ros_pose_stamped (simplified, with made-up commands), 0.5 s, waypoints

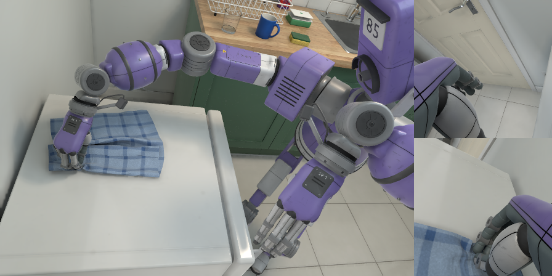R 622 -504 864, 0 0 -100, 94 35 0, 0, tips 15 42 122, 23 54 123, 6 55 123, -10 40 60. L 531 -34 1069, 0 0 -100, -100 0 0, 96, tips 15 12 123, 21 -106 124, 4 -106 125, -13 -107 122. Camera 872 -68 1510, -64 -29 -71, -59 77 23
right_pose: {position: {x: 0.6219, y: -0.5043, z: 0.8635}, orientation: {x: 0.571, y: 0.821, z: 0.003, w: 0.000}}
right_gripper: {position: 0.0000}
right_thumb: {thumb_x: 0.0155, thumb_y: 0.0421, thumb_z: 0.1215}
right_index: {index_x: 0.0226, index_y: 0.0543, index_z: 0.1233}
right_middle: {middle_x: 0.0063, middle_y: 0.0550, middle_z: 0.1230}
right_ring: {ring_x: -0.0100, ring_y: 0.0403, ring_z: 0.0604}
left_pose: {position: {x: 0.5306, y: -0.0341, z: 1.0691}, orientation: {x: -0.707, y: 0.707, z: 0.000, w: 0.000}}
left_gripper: {position: 0.0960}
left_thumb: {thumb_x: 0.0150, thumb_y: 0.0120, thumb_z: 0.1231}
left_index: {index_x: 0.0211, index_y: -0.1057, index_z: 0.1242}
left_middle: {middle_x: 0.0040, middle_y: -0.1062, middle_z: 0.1253}
left_ring: {ring_x: -0.0126, ring_y: -0.1069, ring_z: 0.1215}

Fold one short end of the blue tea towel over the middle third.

right_pose: {position: {x: 0.6375, y: -0.4675, z: 0.8618}, orientation: {x: 0.511, y: 0.860, z: -0.001, w: 0.000}}
right_gripper: {position: 0.0058}
right_thumb: {thumb_x: 0.0153, thumb_y: 0.0363, thumb_z: 0.1231}
right_index: {index_x: 0.0236, index_y: 0.0563, index_z: 0.1243}
right_middle: {middle_x: 0.0063, middle_y: 0.0570, middle_z: 0.1240}
right_ring: {ring_x: -0.0101, ring_y: 0.0411, ring_z: 0.0597}
left_pose: {position: {x: 0.5308, y: -0.0342, z: 1.0689}, orientation: {x: -0.708, y: 0.707, z: 0.000, w: 0.000}}
